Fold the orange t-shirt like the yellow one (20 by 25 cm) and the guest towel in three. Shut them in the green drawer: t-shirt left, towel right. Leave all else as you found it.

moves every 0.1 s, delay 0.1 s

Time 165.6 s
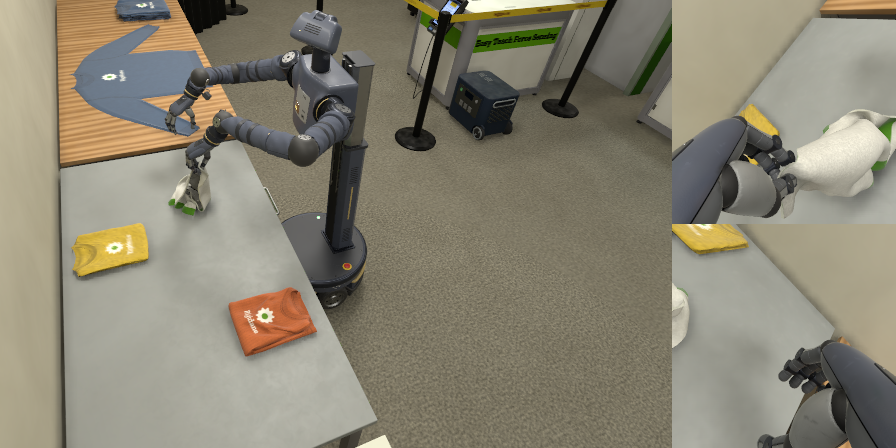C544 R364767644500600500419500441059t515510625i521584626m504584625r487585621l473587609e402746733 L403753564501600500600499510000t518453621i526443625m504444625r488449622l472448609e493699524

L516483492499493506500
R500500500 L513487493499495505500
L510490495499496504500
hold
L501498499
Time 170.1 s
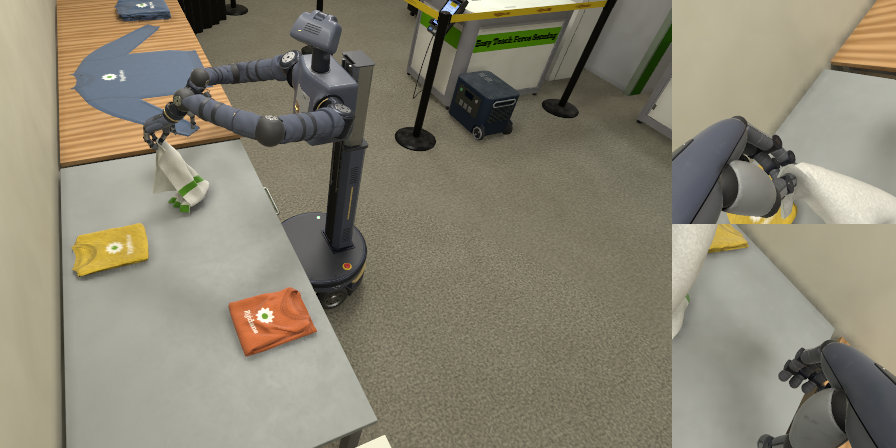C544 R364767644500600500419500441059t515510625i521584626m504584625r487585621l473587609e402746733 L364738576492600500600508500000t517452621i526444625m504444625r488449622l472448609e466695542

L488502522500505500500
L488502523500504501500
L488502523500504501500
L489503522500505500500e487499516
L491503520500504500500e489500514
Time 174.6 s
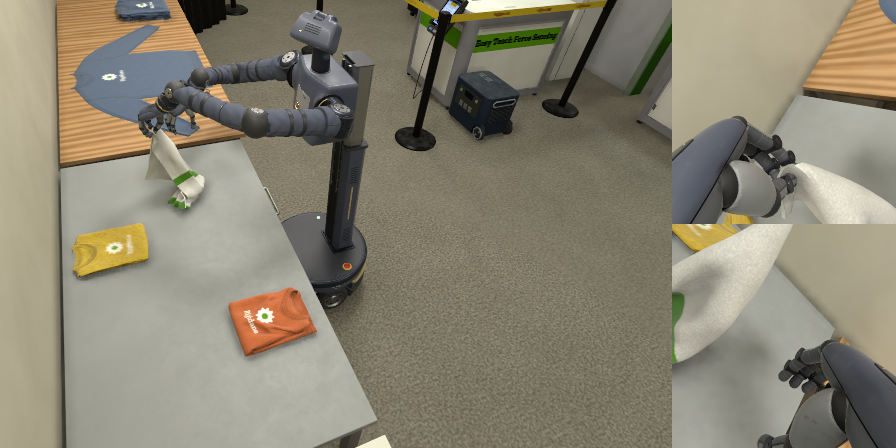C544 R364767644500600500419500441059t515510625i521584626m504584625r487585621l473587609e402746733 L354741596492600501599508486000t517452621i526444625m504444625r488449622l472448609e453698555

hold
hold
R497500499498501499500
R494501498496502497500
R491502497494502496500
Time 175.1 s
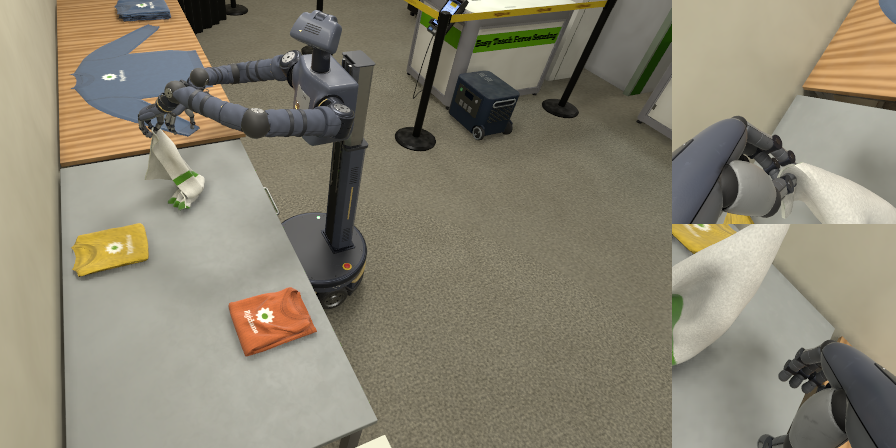C544 R363767644501600498419500442059t515510625i521584626m504584625r487585621l473587609e402746733 L354741596492600501599508486000t517452621i526444625m504444625r488449622l472448609e453698555

R489502497492502495500
R486501496490503494500
R484502496489503493500
R483503495488503492500
R483503495487504492500
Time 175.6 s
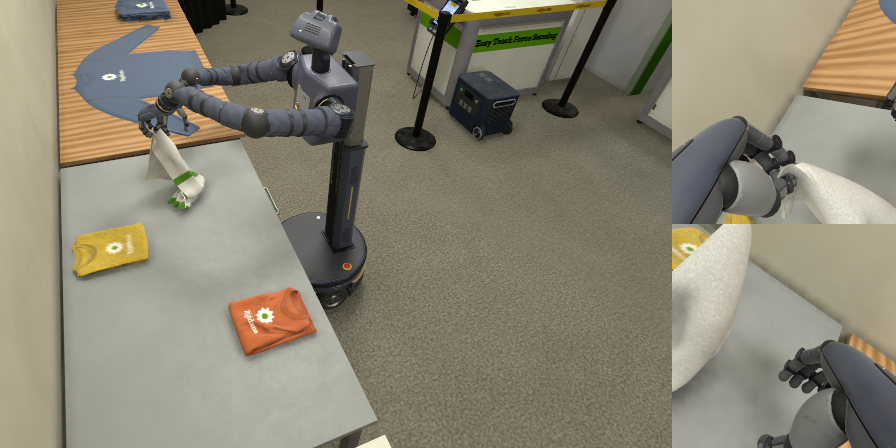C544 R357768641512598481416500445059t515510625i521584626m504584625r487585621l473587609e403749733 L354741596492600501599508486000t517452621i526444625m504444625r488449622l472448609e453698555

R483503495487504492500
R484503495487503492500e502505499
R484503494487502492500
R484504495486502492500t500499500i500501500
R485504494486502492500
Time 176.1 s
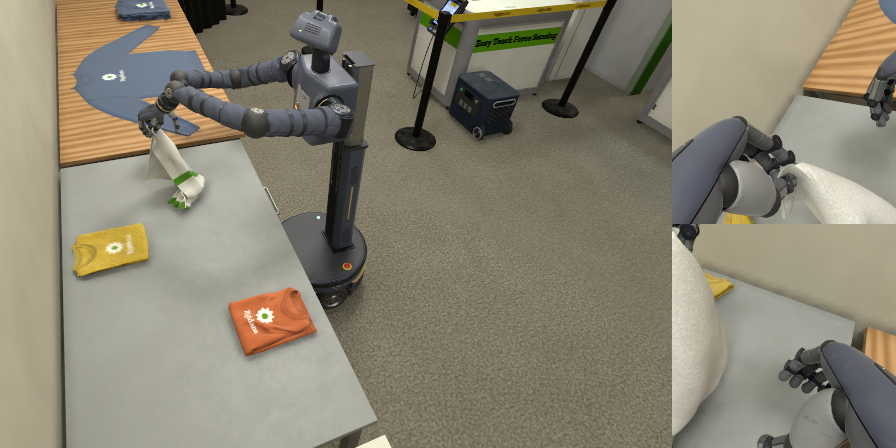C544 R348769637525587458414501450060t515510625i521584626m504584625r487585621l473587609e404752731 L354741596492600501599508486000t517452621i526444625m504444625r488449622l472448609e453698555

R485504493487502492500t500498500i500502500m500502500r500501500l500500501
R486504491487501492500
R487504490487501492500t500497500i500503500m500503500r500503500l500502500
R488504489487501492500l500502499
R488504489487501492500t500496500i500503500m500503500r500503500l500504499
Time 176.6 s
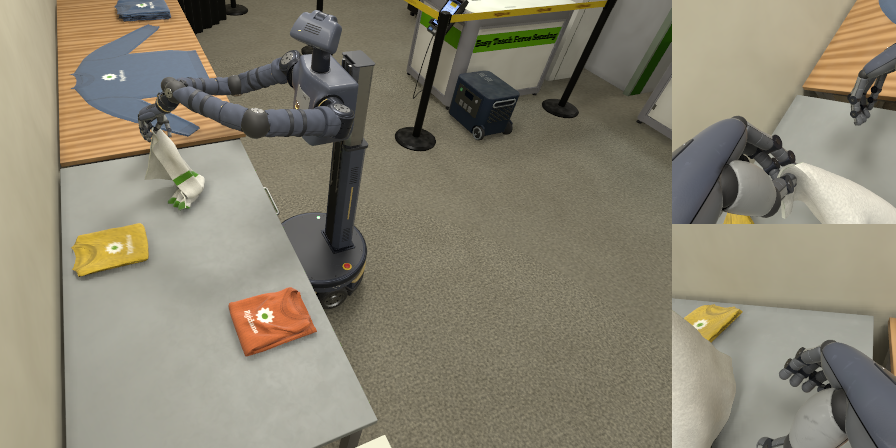C544 R341771632536570438413502451065t515507625i521587626m504587625r487587621l472589609e404757725 L354741596492600501599508486000t517452621i526444625m504444625r488449622l472448609e453698555

R490504488487501492500
R491504488488501492500t500497500i500503500m500503500r500503500l500505498
R492503489489501493500
R493502491491501495500t500498500i500502500m500502500r500502500
R495502493493501496500
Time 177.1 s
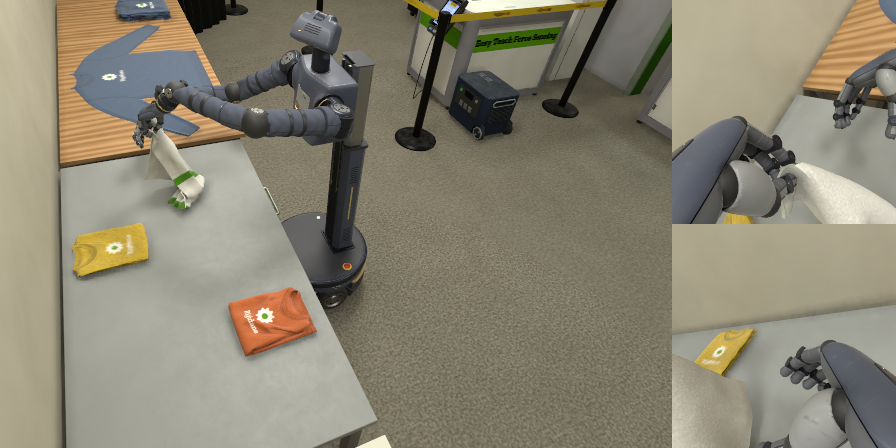C544 R336772626544549424412504452073t515503625i521591626m504591625r487591621l473590609e404761715 L354741596492600501599508486000t517452621i526444625m504444625r488449622l472448609e453698555

R496501494495501497500
R498501496497500498500
hold
hold
R500499501
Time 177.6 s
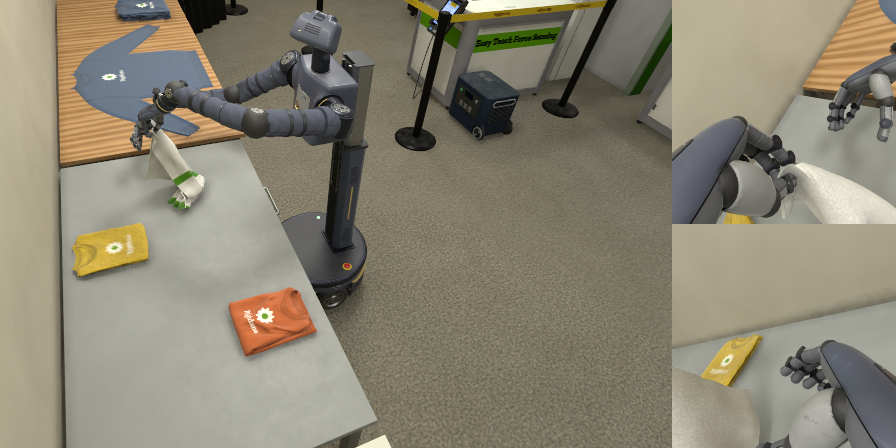C544 R335772623545542421412504452075t515502625i521591626m504592625r487592621l473590609e404762711 L354741596492600502599508486000t517452621i526444625m504444625r488449622l472448609e453698555

hold
hold
R500499500 L500498500
R500495500e500495502 L500495500e500494500
R501489500e500489502 L501489500e500488500
R501483500e500483501 L501483500e500483500
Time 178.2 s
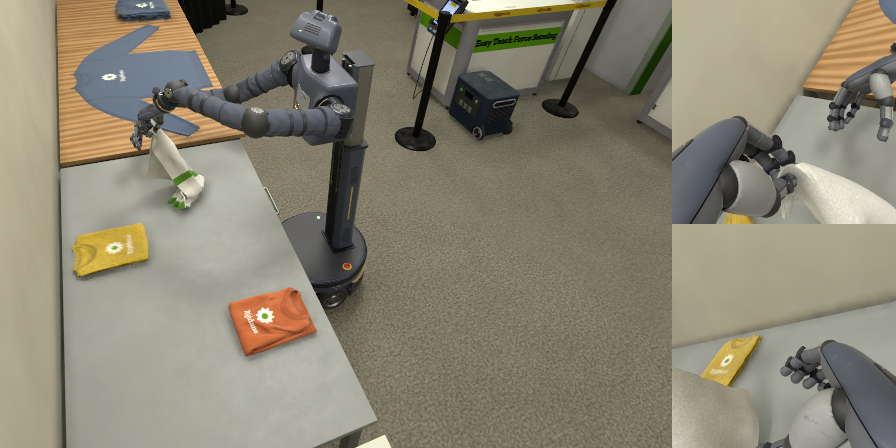C544 R335772623545542421412504452075t515502625i521591626m504592625r487592621l473590609e404761711 L354740596492600502599508486000t517452621i526444625m504444625r488449622l472448609e453697555

R501479500e500480500 L501478500e500480500
R500474500e500478501 L500475500e500478501
R500475500e500478501 L500475500e500478501
R500478500e500479501 L500478500e500479500
R500480500e500480500 L501480500e500480500
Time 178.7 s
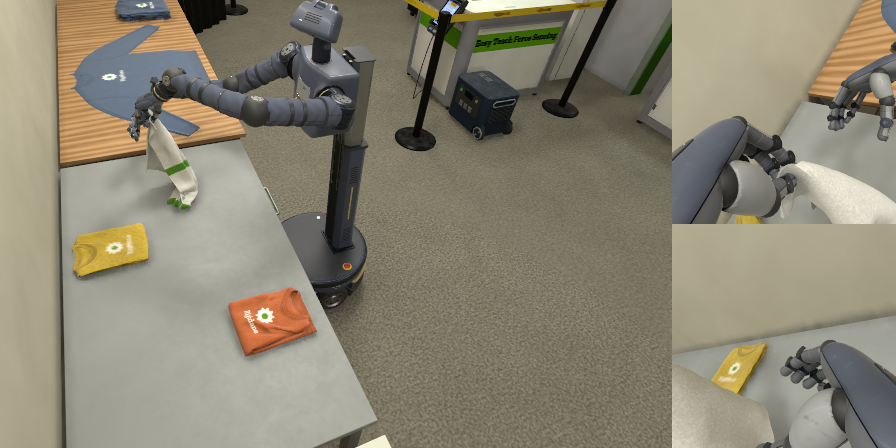C544 R335760624545542421412504452075t515502625i521591626m504592625r487592621l473590609e404751712 L354728596492600501599508486000t517452621i526444625m504444625r488449622l472448609e454686556

R500481500e501481500 L501481500e500481500
R501482500e501481500 L500481500e500481500
R501480500e501480500 L500480500e500480500
R500478500e500479500 L500478500e500479500
R500479500e500480500 L501479500e500480500
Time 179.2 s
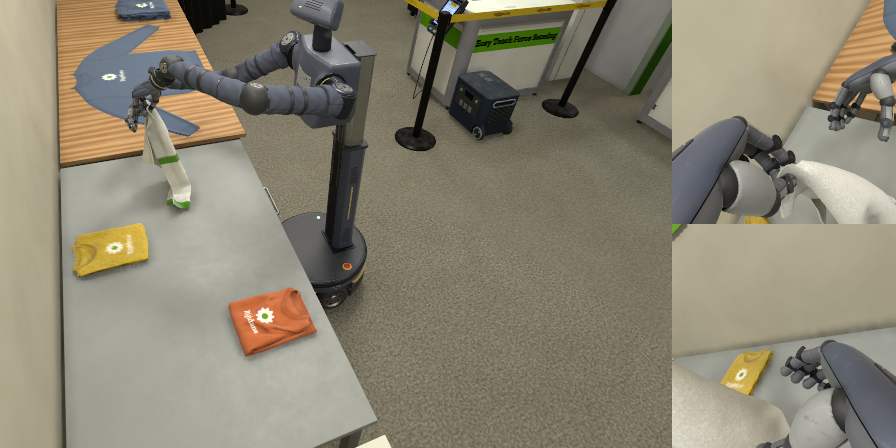C544 R335749624545542421412504452075t515502625i521591626m504592625r487592621l473590609e404740712 L354718596492600501599508486000t517452621i526444625m504444625r488449622l472448609e454676556

R500481500e500481500 L501481500e500481500
R500482500e501482500 L500482500e500482500
R500480500e501481500 L500480500e500481500
R501481500e501481500 L500481501e500481500
R501479500e500480501 L501479501e500480500
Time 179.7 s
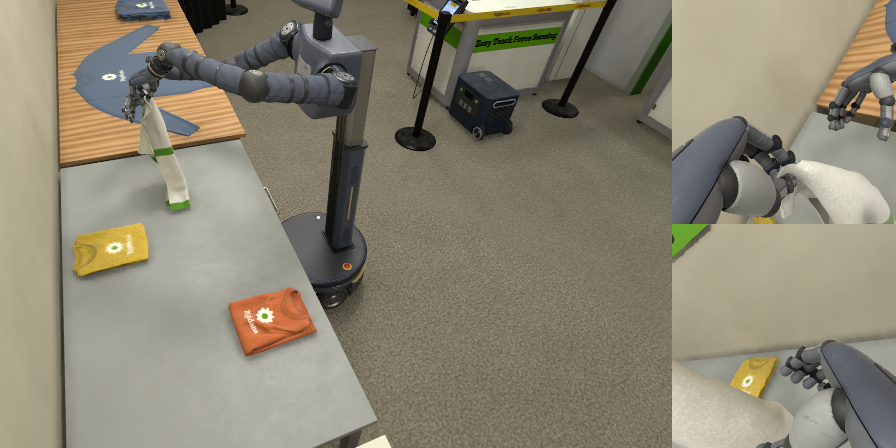C544 R335739624545542421412504452075t515502625i521591626m504592625r487592621l473590609e404730711 L354707596492600501599508486000t517452621i526444625m504444625r488449622l472448609e454665556

R500480500e500480501 L501480500e500481500
R500481500e500481500 L500481500e500481500
R500482500e501481500 L500481500e500481500
R501481500e501481500 L500481500e500481500
R500481500e501481500 L500481500e500481499
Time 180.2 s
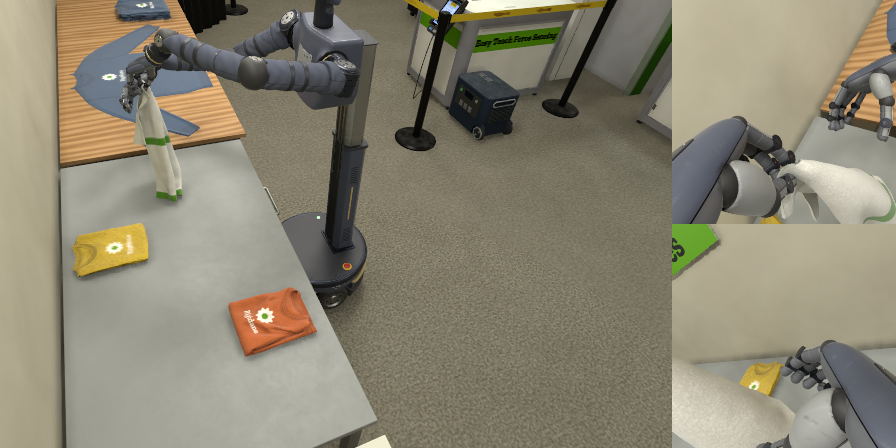C544 R335729624545542421412504452075t515502625i521591626m504592625r487592621l473590609e404719712 L354697596492600501599508486000t517452621i526444625m504444625r488449622l472448609e454655556

R500485500e501482499 L501485500e500482499
R500490500e501487499 L501490500e500487499
Re501494500
hold
hold
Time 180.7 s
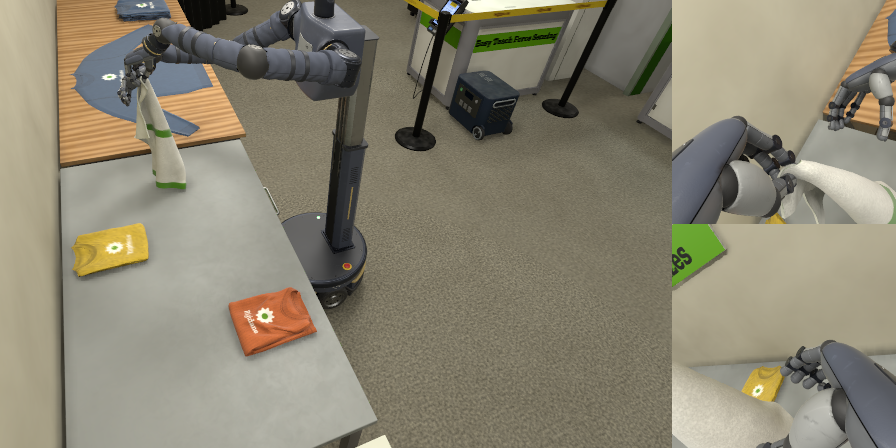C544 R335722624545542421412504452075t515502625i521591626m504592625r487592621l473590609e404712711 L354691596492600501599508486000t517452621i526444625m504444625r488449622l472448609e454648555

R500499500
hold
hold
hold
R501499503 L503496499500502500500
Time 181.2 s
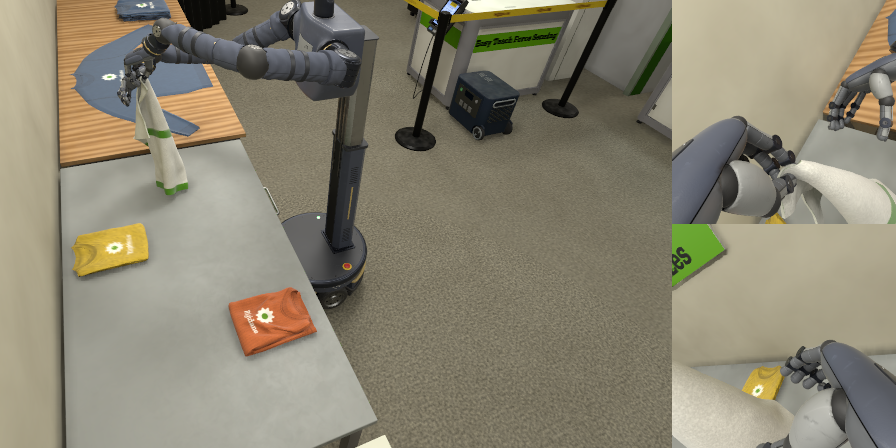C544 R335722624545542421412504452075t515502625i521591626m504592625r487592621l473590609e404712711 L354691596492600501599508486000t517452621i526444625m504444625r488449622l472448609e454648555

R502499508 L507492498500503500500
R504499512 L511488498500505500500
R506499514 L514486498500506500500
R506498517 L517484497500508500500
R506498518 L519482496500509500500
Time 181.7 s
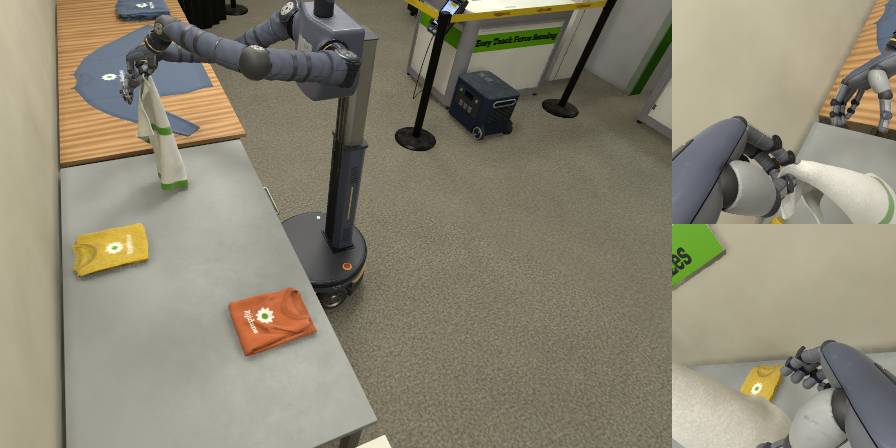C544 R336722628545542421412504452075t515502625i521591626m504592625r487592621l473590609e405713715 L358687595492600502598508480000t517452621i526444625m504444625r488449622l472448609e456647552

R507498519 L519481496500510500500
R508498518 L519482496500510500500
R508498517 L518484496500510500500
R509498515500500500500 L517486496501511500500
R509497512 L516488496501511500500
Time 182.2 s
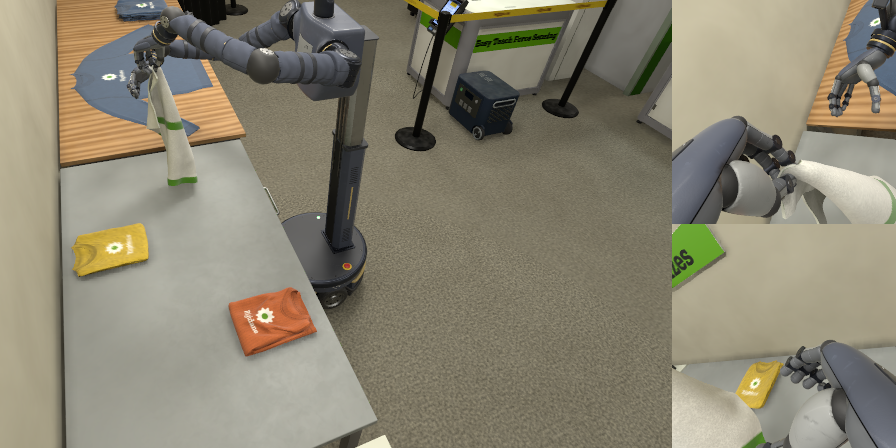C544 R340721637545542421412504452075t515502625i521591626m504592625r487592621l473590609e409715724 L368678593492600503592509463000t517452621i526444625m504444625r488449622l472448609e463645545

R509497510 L515490496500510500500e509499492
R509497509499500500500 L514490496500510500500e508498493
R509497510 L514490496500511499500
R509496510499500500500 L514491496500511499500
R509497509498500499500 L513491496500511500500
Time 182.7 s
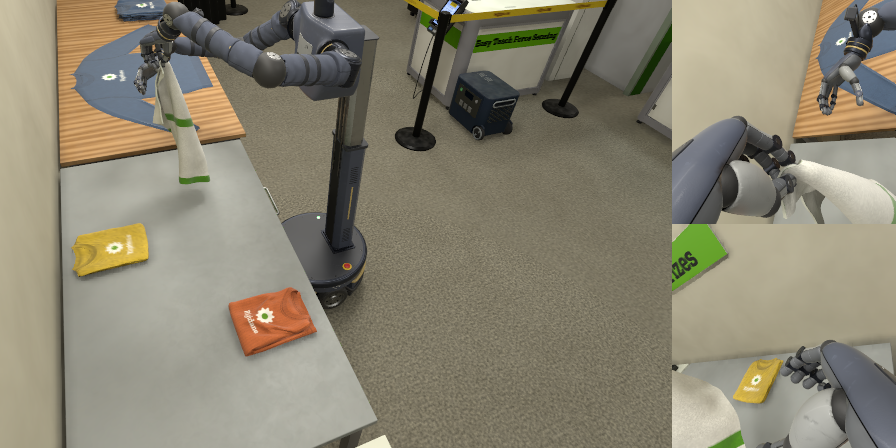C544 R344720643544542421412503453075t515502625i521591626m504592625r487592621l473590609e413716732 L375672591492600505583509446000t517452621i526444625m504444625r488449622l472448609e467646540

R509497508 L513492496500511500500
R509496507498499499500 L513492496500511500500
R509496508 L512493496500511499500
R509497507498500499500 L511493496500511499500
R509497507498500499500 L511495497500511500500
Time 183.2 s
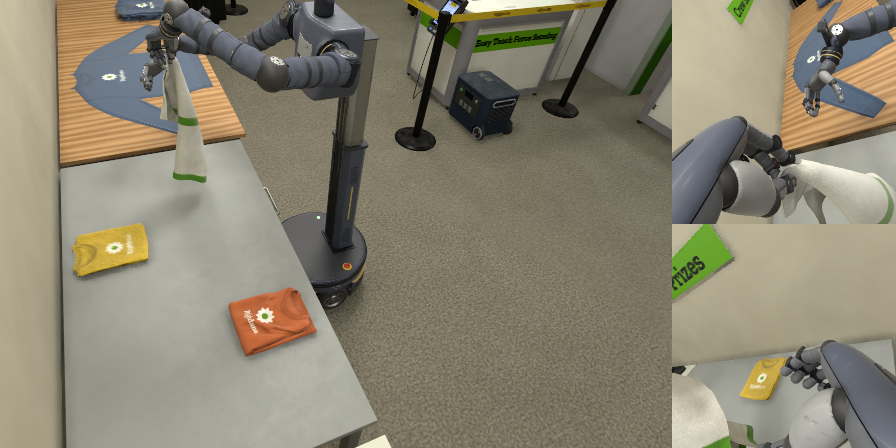C544 R349718648545539420412503452075t515502625i521591626m504592625r487592621l473590609e416717737 L382668589493600506571509430000t517452621i526444625m504444625r488449622l472448609e469647538

R509497506498500499500 L510495498500511500500
R509497506498500499500 L510496497500511500500
R508497505498500499500 L510496497501511500500
R508498505 L509498498500511499500
R507498504498500499500 L508499498500511499500
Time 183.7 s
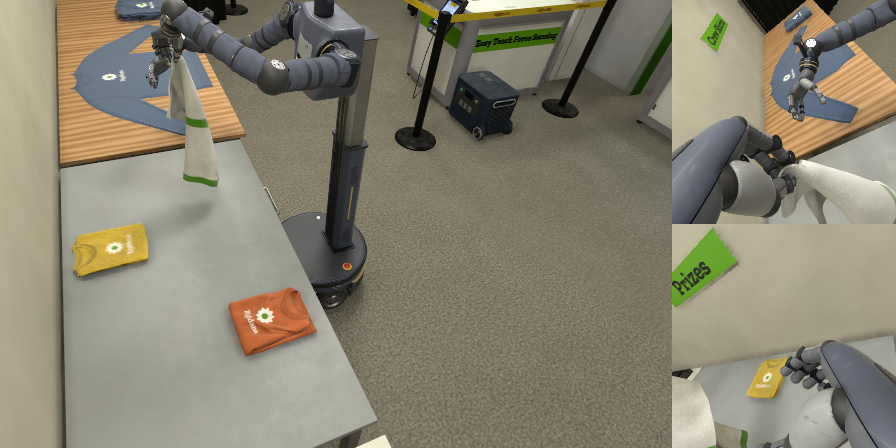C544 R353716651545536418412503453075t515502625i521591626m504592625r487592621l473590609e420718741 L387666588494600507557509418000t517452621i526444625m504444625r488449622l472448609e470649537

R507498504 L507499499500511500500e500500501
R507498503498500499500 L507499499500511500500
R508498503 L508499498500511500500
R508497503499500500500 L508500499500511499500
R507498502498500499500 L507500499500511500500
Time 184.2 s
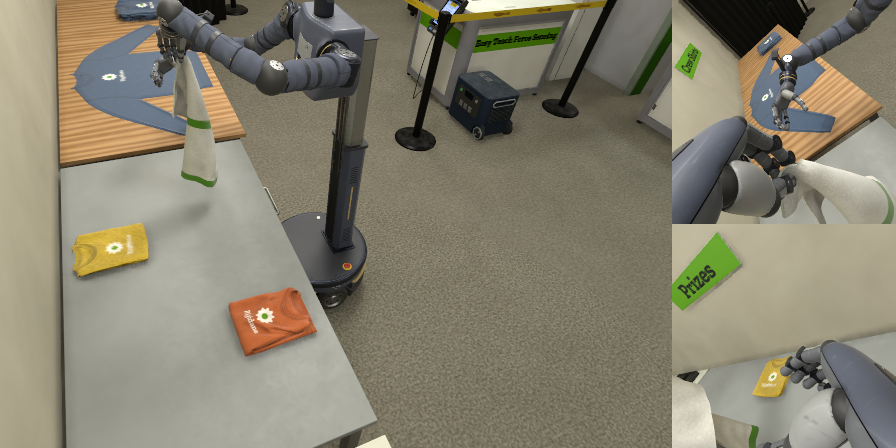C544 R357715653546532417412503453075t515502625i521591626m504592625r487592621l473590609e423718745 L392665587496600508537509408000t517452621i526444625m504444625r488449622l472448609e468650538

R507498501e504499506 L506500499500511500500
R507499502498499499500 L506500498500511500500
R507498502 L506499499500511499500
R507498501498500500500 L506499499500511499500
R506499501 L506500499500510500500
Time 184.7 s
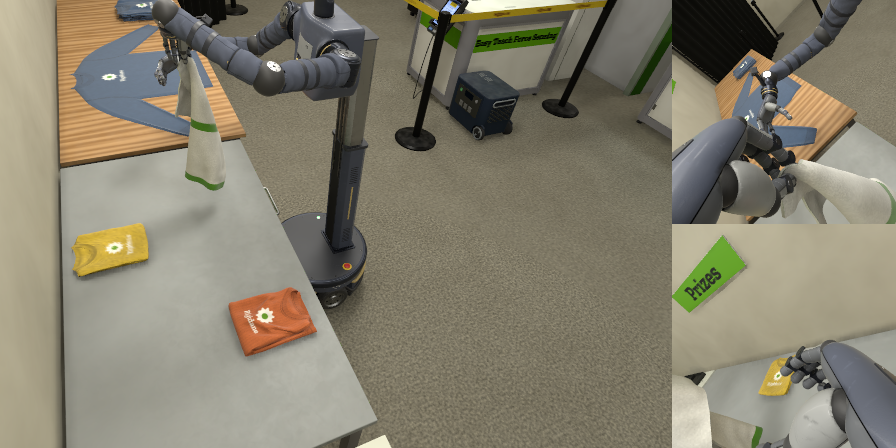C544 R361714654547530417412503452075t515502625i521591626m504592625r487592621l473590609e426718747 L395665586498600509518509402000t517452621i526444625m504444625r488449622l472448609e466651540

R506499500499500499500 L505500500500510500500
R506498500499500499500 L504500500500510500500
R505499500499500499500 L503500500500509500500
R504500500499500499500 L503499500499508500500
R504499499 L502499500499506500500
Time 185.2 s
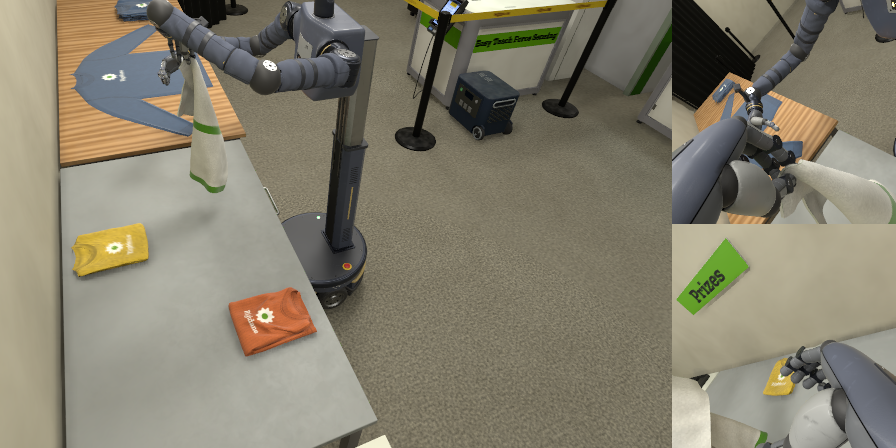C544 R364713654546527416412502452075t515502625i521591626m504592625r487592621l473590609e428719749 L398665586500600509500509400000t517452621i526444625m504444625r488449622l472448609e463652542

R503499499499500500500 L502499500500504500500
hold
L501500499500501500500
Le501496500
L500500500
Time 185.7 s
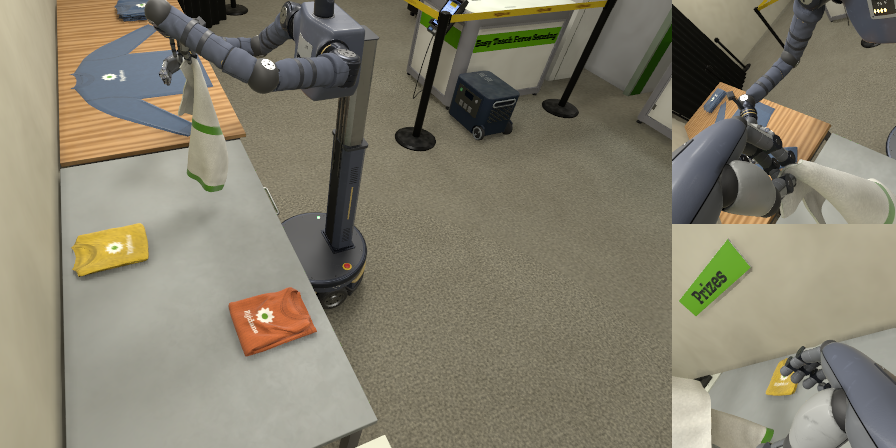C544 R365713653547526415412502452075t515502625i521591626m504592625r487592621l473590609e429720749 L398665586500600509493509401000t517452621i526444625m504444625r488449622l472448609e462652543

hold
R501500500
hold
hold
hold
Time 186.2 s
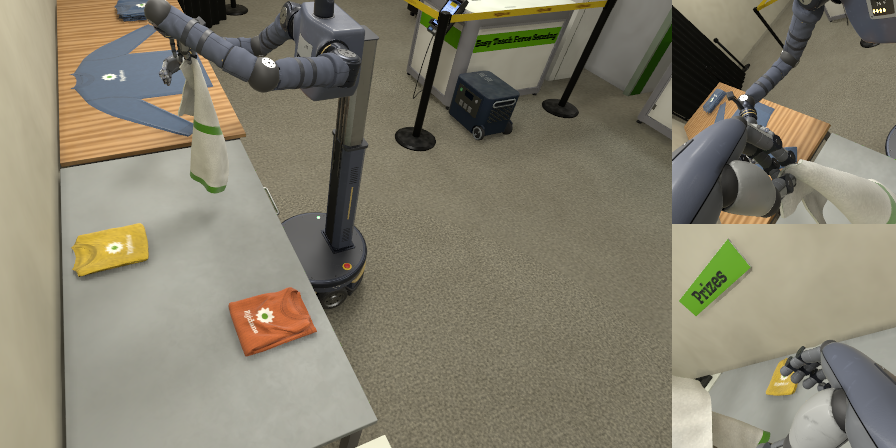C544 R365713653547526415412502452075t515502625i521591626m504592625r487592621l473590609e429720749 L398665586500600509493509401000t517452621i526444625m504444625r488449622l472448609e462651543

hold
hold
hold
hold
hold
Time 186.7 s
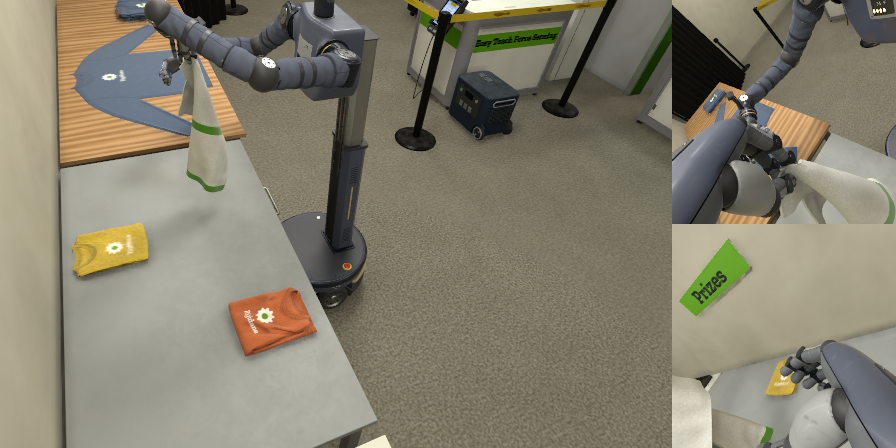C544 R365713653547526415412502452075t515502625i521591626m504592625r487592621l473590609e429720749 L398665586500600509493509401000t517452621i526444625m504444625r488449622l472448609e462651543

hold
hold
hold
hold
hold
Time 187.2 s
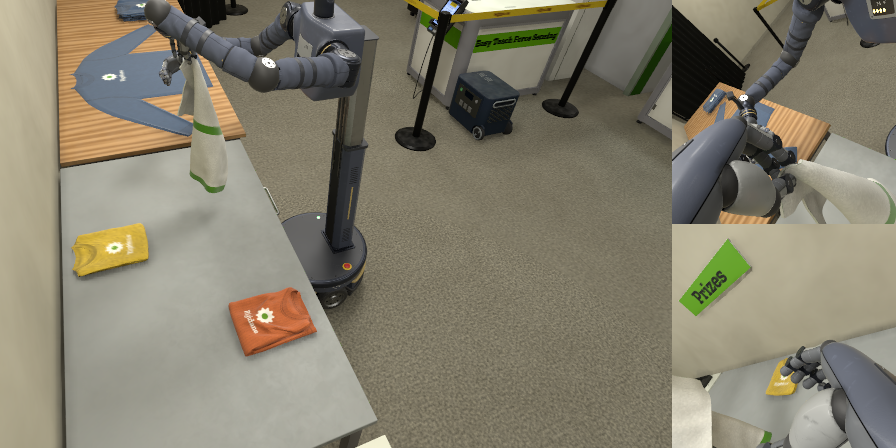C544 R365713653547526415412502452075t515502625i521591626m504592625r487592621l473590609e429720749 L398665586500600509493509401000t517452621i526444625m504444625r488449622l472448609e462651543

hold
hold
hold
hold
hold
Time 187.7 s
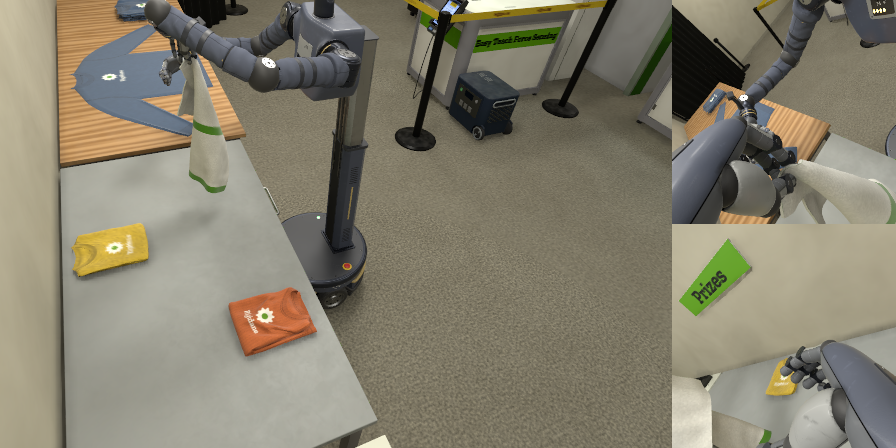C544 R365713653547526415412502452075t515502625i521591626m504592625r487592621l473590609e429720749 L398665586500600509493509401000t517452621i526444625m504444625r488449622l472448609e462651543

hold
hold
hold
hold
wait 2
L500500500500498500500
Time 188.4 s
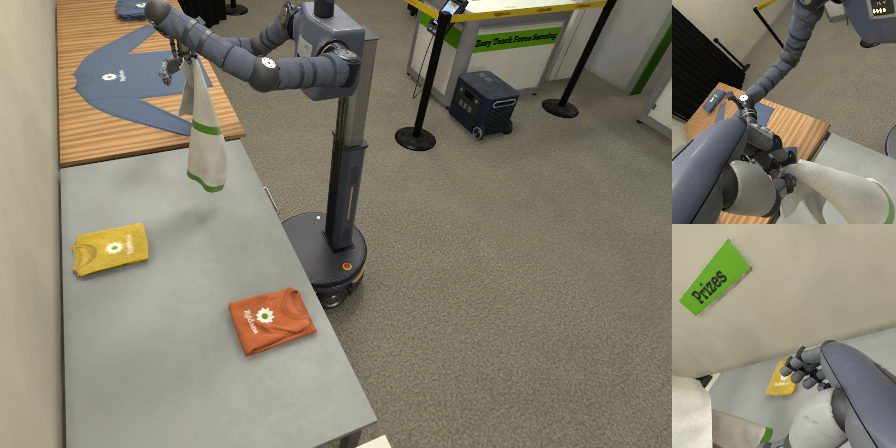C544 R365713653547526415412502452075t515502625i521591626m504592625r487592621l473590609e429720749 L398665586500600509493509401000t517452621i526444625m504444625r488449622l472448609e462651543

R501500500500501500500 L499500500500495500500
L499500500500493500500
R502499500500502500500 L499501500500491500500
R502499500500502501500 L498501500500489500500
R502499500501503501500 L498501499500487500500
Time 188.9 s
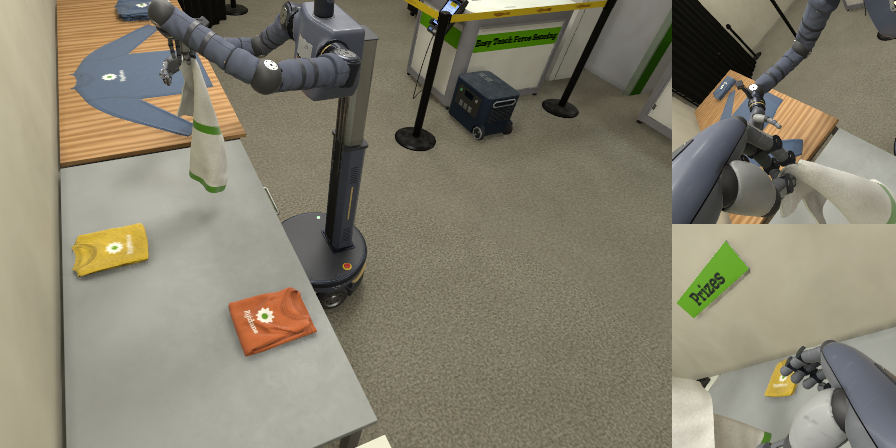C544 R366713653545526414411502454075t515502625i521591626m504592625r487592621l473590609e430720750 L397666586499600509505509401000t517452621i526444625m504444625r488449622l472448609e464651541

R503499499501503500500 L498501499500486500500
R504499499501503500500 L498501499501485500500
R503499499501503500500 L497501500501485500500
R503499499500503501500 L497501499500485500500e510498492
R503500498500503501500 L497501499500485500500
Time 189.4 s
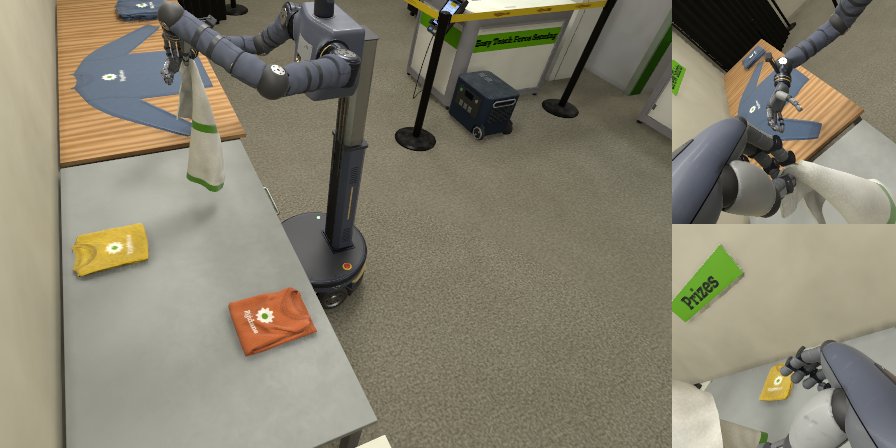C544 R367713653540528413409502459075t515502625i521591626m504592625r487592621l473590609e431719753 L396666585498600509531509405000t517452621i526444625m504443625r488449622l472448609e469652537

R503499498500503500500 L497501500500485500500
R503499498501503500500 L497501500500485500500
R504499498501503500500 L497501499500485500500e511494494
R503499497501504500500 L497501499500485501500
R503499497501504500500 L497501499500485501500
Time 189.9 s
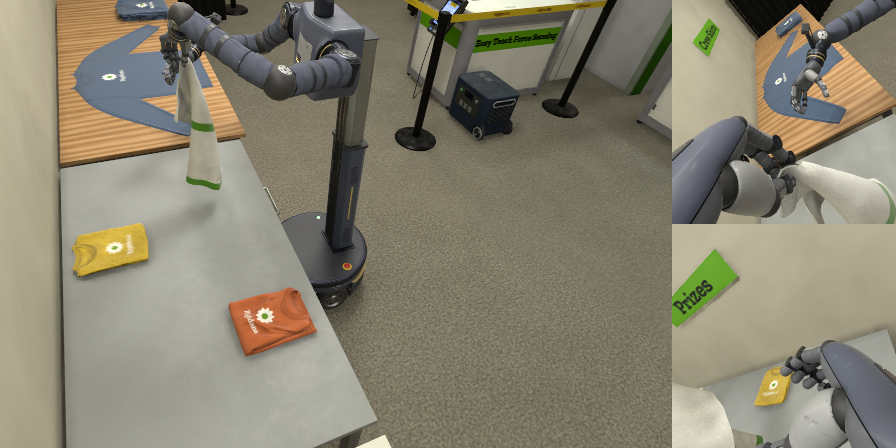C544 R368713652534529411407502465075t515502625i521591626m504592625r487592621l473590609e433717755 L394667585496600507556508418000t516452621i526444625m504443625r488449622l472448609e475651533

R504499497501503501500 L497501500500486500500
R504499497501503501500 L497500499500485500500
R503500498501504500500 L496501499500485500500
R504499498501504500500 L496501499500485500500
R504499497501503501500 L497501500500485500500
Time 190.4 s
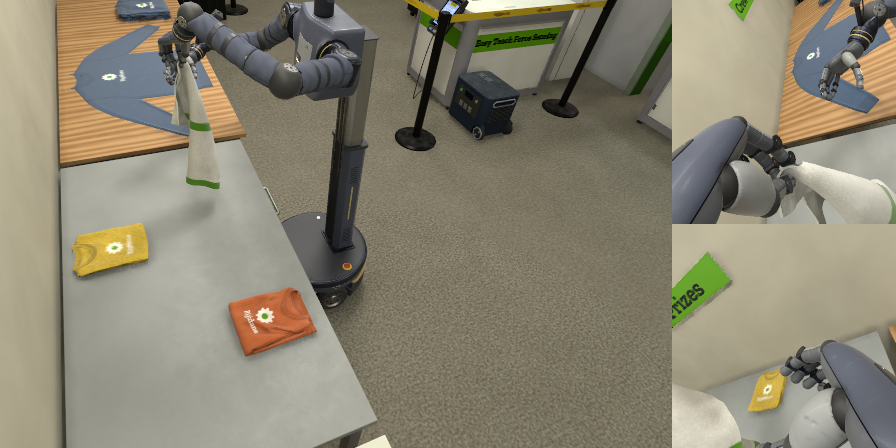C544 R370712650528531409404502471075t515502625i521591626m504592625r487592621l473590609e434715758 L392668584494600506576509436000t516452621i526445625m504443625r488449622l472448609e479648531

R504498496501503501500 L497501500500485500500
R505499495501504500500 L496501499500485500500e505491500
R505499494501504500500e500496503 L496501499500485500500e504489501
R505498494501504501500 L496500499500485501500e503490502
R505498494501504501500 L496501499500485500500e501491503
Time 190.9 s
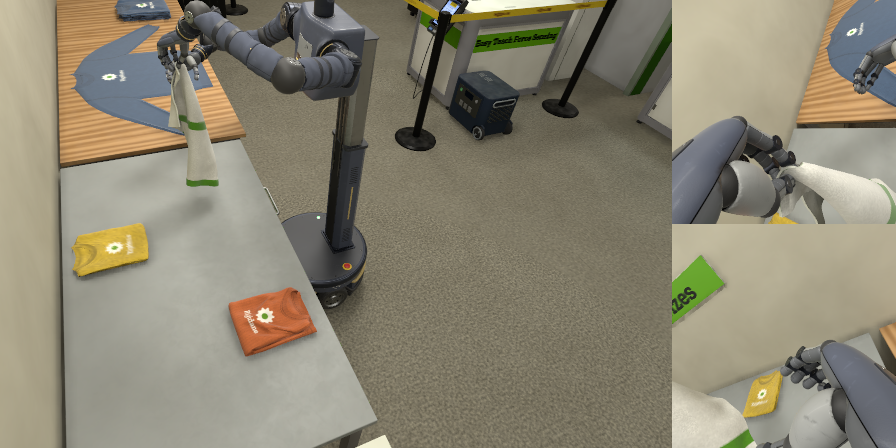C544 R372712648522533408403501478075t515502625i521591626m504592625r487592621l473590609e434713759 L390669584492600504591509459000t516452621i526445625m504443625r488449622l472448609e481644531

R506498494501504500500 L496501499500486500500
R506498493501504500500 L495500499500486500500
R506498493501504501500 L496501499500485500500i494517493
R506498493501504501500 L496501499499485500500
R506498493501504500500 L496501500499485500500t504478488r500501500
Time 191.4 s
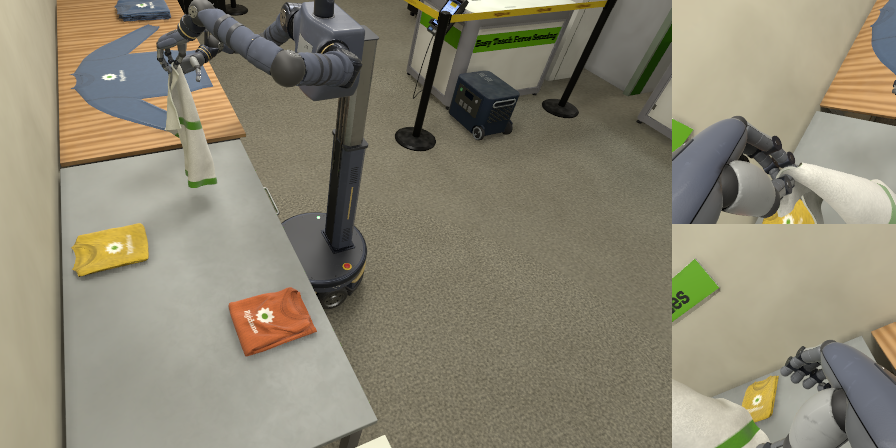C544 R374711644514535407401501485075t515502625i521591626m504592625r487592621l473590609e435718756 L387669583492600502599509485000t514452621i524445625m504443625r488449622l472448609e481640533

R506498492501504500500 L496501500500485500500i497518492m501511496
R505499492501504501500 L495501499500485500500
R505498492501504501500 L495501498500485500500t504477487m501511495
R506499492501504500500 L496501498500485500500i491515493m501512494l501501500e494489509
R506498491501503500500 L497501499500485500500t503476487r500501500
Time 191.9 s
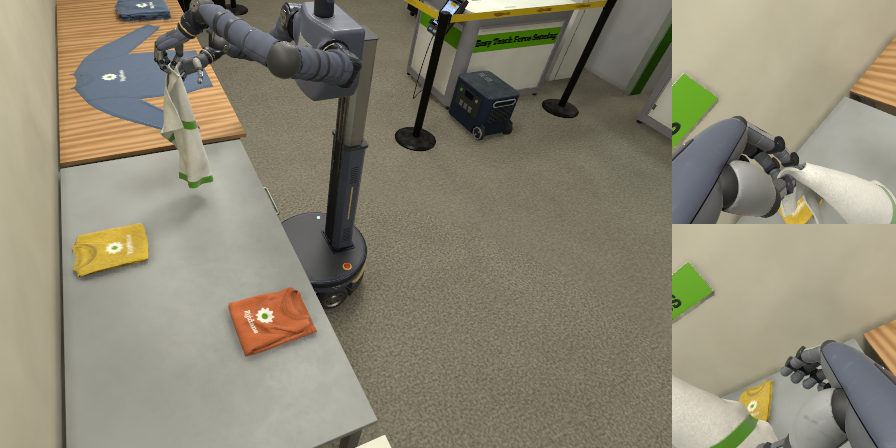C544 R377710640507536407400500493075t515502625i521591626m504592625r487592621l473590609e438725750 L385670582492600499599508513000t516453621i529447625m504443626r488450622l472448609e478636537

R505498492501503500500 L496500499499485500500i493516493
R505498492501503500500i500501500 L496501499499485500500i497518492
R504499492501503500500i500500499 L496501498500485500500
R504498492501503501500i500501500l499503499 L496501498500485500500
R505498491501503501500t500505500i500498500m500498500 L496501499500485500500i495517492
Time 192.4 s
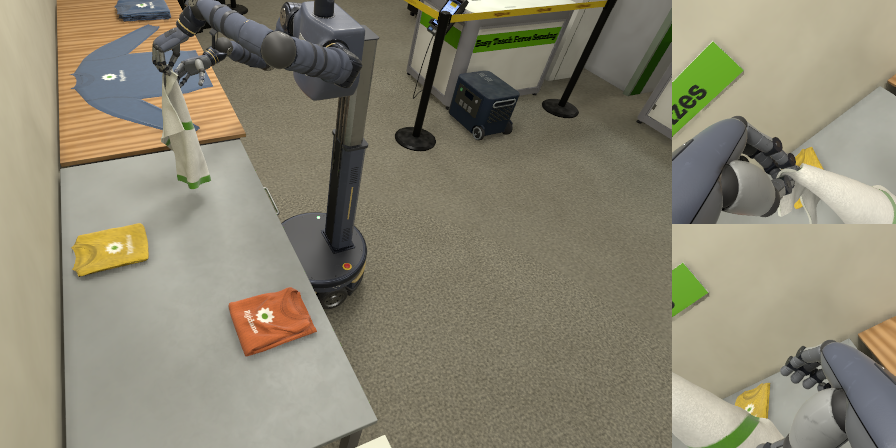C544 R379709636502538408400500498075t515502625i521591625m504592625r487592621l473590609e439731742 L383671581492600497592508539000t515452621i525446625m504443626r488451622l473449609e474631542

R506499491501503500500t500501500i500499500m500499500r500499500 L496501499500485500500
R506499491501503500500t500503500i500497500m500499500e498506488 L496501499499485500500i493516493m500512494e491493514
R505498491501503500500t500499500i500499500l500501500e497505488 L496501499499486500500i491515493e491493514
R505498491501502500500m500499500r500499500e499506486 L496500499500486500500e491495514
R505498491501502500500t500499500m500500499r500498500l500499500 L496500498500485500500i496517492
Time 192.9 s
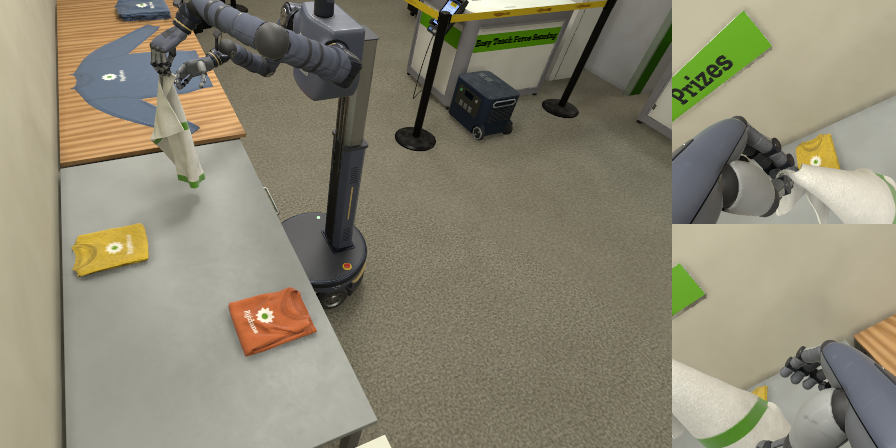C544 R381709631496540408400500504071t515504625i521590625m504590625r487591621l473592608e438735735 L380672581493600494578509562000t512452621i521446625m503443626r488451622l473449609e468629549

R505499490501502500500t500505500i500497500m500499500 L497501498500485500500i500518492
R505498490501503500500t500502500i500498500m500498500r500498500 L497501498500485500500t508477487
R505498490501503500500t500504500i500497500 L496501499500485500500
R505498490501502500500t500501500i500499500m500497500r500498500l500499501 L496501499499485500500
R505499490501502500500t500503500i500498500m500499500 L496501499499485500500
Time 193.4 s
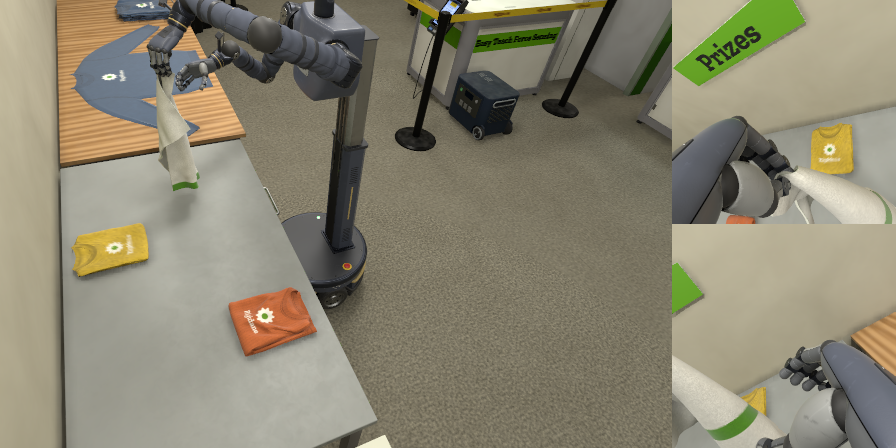C544 R384708626492542409400500509065t515507625i521587625m504588625r487588621l473591608e439738726 L378672580495600493558508581000t510452621i518446625m502443626r488451622l473449609e463628556

R506499490501502500500t500501500i500499500m500498500r500498500l500497501 L496501499500485500500
R506498490501502500500t500503500i500498500m500499500 L497501499500485500500
R505498490501502499500t500500499i500499500m500498500r500498500 L497501498500486500500e490500516
R504499491t500503500i500498500m500499500 L497501498500488500500
R504499493501501500500t500501500i500499500l500499500 L497500499500490500500
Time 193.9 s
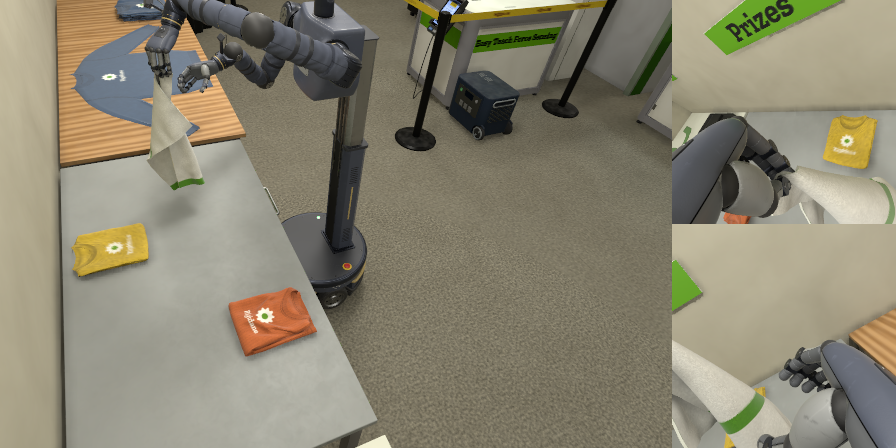C544 R386707621489543410401500512060t515510624i521585625m504586625r487586621l473588610e438741718 L376673579497600492535509593000t510452621i518446625m502443626r488451622l473449609e457628564

R503499495t500499500m500499500l500500499 L498501500499492500500
R502499496500501500500 L499500499499493500500
hold
R501500499
Rl500499501
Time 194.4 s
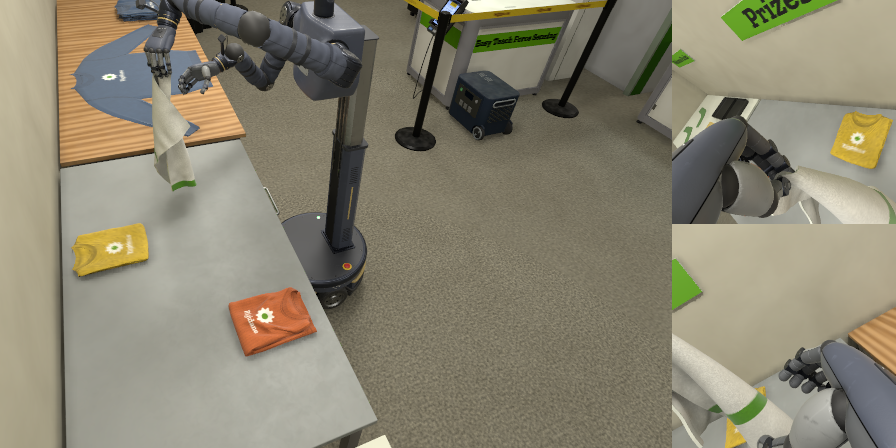C544 R387707618488544411401500513060t515509624i521584625m504585625r487585621l473587609e439741714 L376673578498600491524509597000t510452621i518446625m502443626r488451622l473449609e454629568

hold
hold
hold
hold
hold
